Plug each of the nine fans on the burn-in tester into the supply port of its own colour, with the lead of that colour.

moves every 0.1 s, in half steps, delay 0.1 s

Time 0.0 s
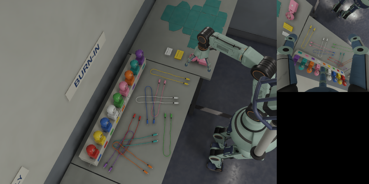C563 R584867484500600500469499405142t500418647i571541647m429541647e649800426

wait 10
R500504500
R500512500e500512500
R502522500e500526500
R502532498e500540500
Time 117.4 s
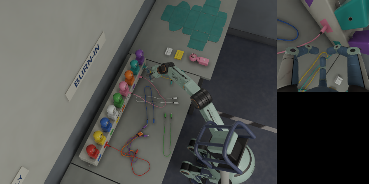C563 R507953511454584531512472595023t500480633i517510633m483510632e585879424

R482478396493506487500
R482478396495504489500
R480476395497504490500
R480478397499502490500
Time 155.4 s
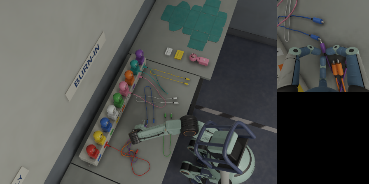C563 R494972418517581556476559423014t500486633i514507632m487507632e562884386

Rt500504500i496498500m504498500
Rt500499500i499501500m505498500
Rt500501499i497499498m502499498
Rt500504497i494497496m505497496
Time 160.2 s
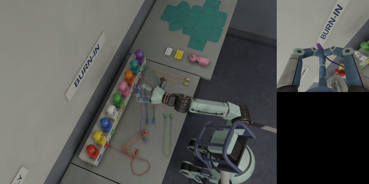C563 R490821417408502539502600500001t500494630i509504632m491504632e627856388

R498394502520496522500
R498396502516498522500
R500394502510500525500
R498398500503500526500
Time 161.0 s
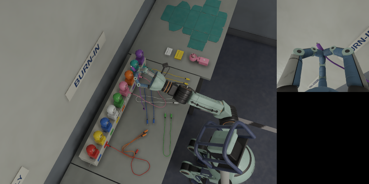C563 R490782417412470537473596512001t500494630i508504632m491504632e610858388

hold
hold
hold
hold
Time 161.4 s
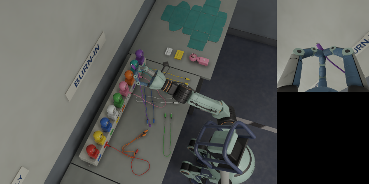C563 R490781417412469537472595512001t500494630i508504632m491504632e610858388

hold
hold
hold
hold
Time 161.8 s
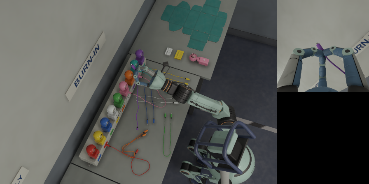C563 R490781417412469537472595512001t500494630i508504632m491504632e610858388

hold
hold
hold
hold
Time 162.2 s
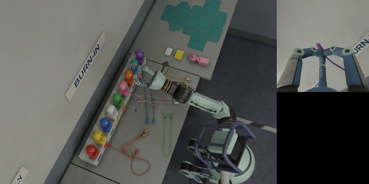C563 R490781417412469537472595512001t500494630i508504632m491504632e610858388

hold
hold
hold
hold
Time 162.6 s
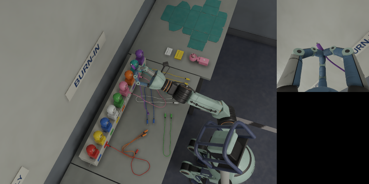C563 R490781417412469537472595512001t500494630i508504632m491504632e610858388

hold
hold
hold
hold
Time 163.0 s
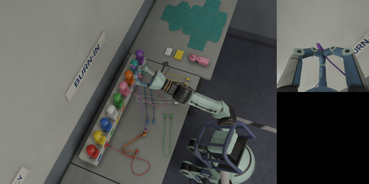C563 R490781417412469537472595512001t500494630i508504632m491504632e610858388

hold
hold
hold
hold
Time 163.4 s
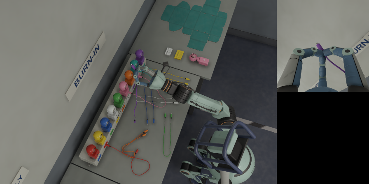C563 R490781417412469537472595512001t500494630i508504632m491504632e610858388

hold
hold
hold
hold
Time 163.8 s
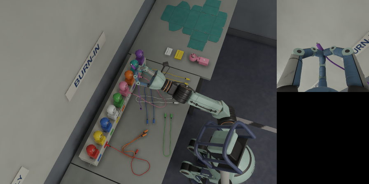C563 R490781417412469537472595512001t500494630i508504632m491504632e610858388

hold
hold
hold
hold
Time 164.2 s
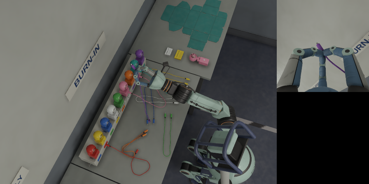C563 R490781417412469537472595512001t500494630i508504632m491504632e610858388

hold
hold
hold
hold
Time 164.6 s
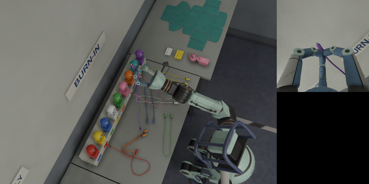C563 R490781417412469537472595512001t500494630i508504632m491504632e610858388

hold
hold
hold
hold
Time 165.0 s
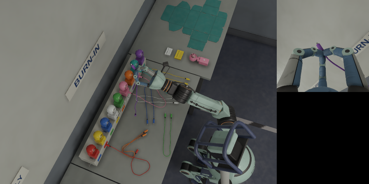C563 R490781417412469537472595512001t500494630i508504632m491504632e610858388

hold
hold
hold
hold
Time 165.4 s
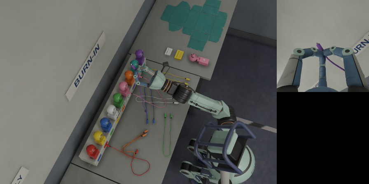C563 R490781417412469537472595512001t500494630i508504632m491504632e610858388

hold
hold
hold
hold
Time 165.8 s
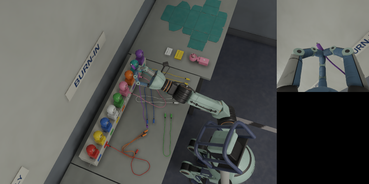C563 R490781417412469537472595512001t500494630i508504632m491504632e610858388

hold
hold
hold
hold
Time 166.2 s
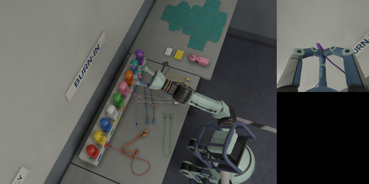C563 R490781417412469537472595512001t500494630i508504632m491504632e610858388

hold
hold
hold
hold
